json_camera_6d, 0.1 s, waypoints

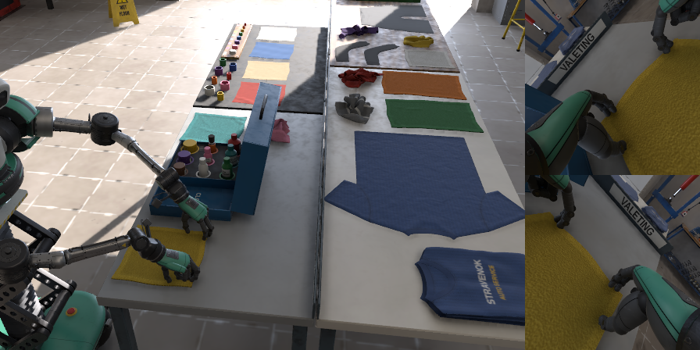R -258 324 1584, 0 81 58, 99 -10 13, 54, tips 15 12 124, 23 81 125, 6 81 125, -10 40 66, -21 39 59. L -230 203 1753, -1 81 59, -92 -24 32, 55, tips 15 -11 125, 24 -81 125, 6 -81 125, -10 -40 66, -21 -39 60. Base. Camera 2002, 0 -81 -58
{"right": {"position": [-0.258, 0.324, 1.584], "rotation": [-0.166, -0.576, 0.800, 0.986, -0.097, 0.135], "gripper": 0.054, "thumb": [0.015, 0.012, 0.124], "index": [0.023, 0.081, 0.125], "middle": [0.006, 0.081, 0.125], "ring": [-0.010, 0.040, 0.066], "little": [-0.021, 0.039, 0.059]}, "left": {"position": [-0.230, 0.203, 1.753], "rotation": [-0.398, 0.535, -0.745, -0.917, -0.238, 0.320], "gripper": 0.055, "thumb": [0.015, -0.011, 0.125], "index": [0.024, -0.081, 0.125], "middle": [0.006, -0.081, 0.125], "ring": [-0.010, -0.040, 0.066], "little": [-0.021, -0.039, 0.060]}, "base": [0.000, 0.000, 0.000]}

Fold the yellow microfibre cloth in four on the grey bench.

{"right": {"position": [-0.259, 0.326, 1.585], "rotation": [-0.166, -0.576, 0.800, 0.986, -0.092, 0.138], "gripper": 0.043, "thumb": [0.015, 0.017, 0.124], "index": [0.023, 0.074, 0.125], "middle": [0.006, 0.075, 0.125], "ring": [-0.010, 0.040, 0.066], "little": [-0.021, 0.040, 0.058]}, "left": {"position": [-0.230, 0.202, 1.755], "rotation": [-0.396, 0.537, -0.745, -0.918, -0.240, 0.315], "gripper": 0.043, "thumb": [0.015, -0.017, 0.125], "index": [0.024, -0.074, 0.126], "middle": [0.006, -0.074, 0.126], "ring": [-0.010, -0.040, 0.066], "little": [-0.021, -0.039, 0.059]}, "base": [-0.001, 0.000, -0.001]}
